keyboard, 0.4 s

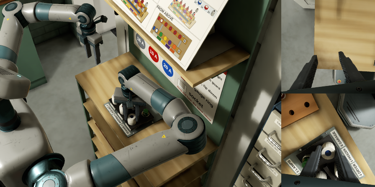R -47 1132 809, 0 100 0, -99 0 14, 36. L -237 1086 1129, 0 100 0, 71 0 -71, 56. Base. Camera 1202, -1 77 64, 100 1 0

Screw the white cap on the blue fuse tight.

R> e48 x10
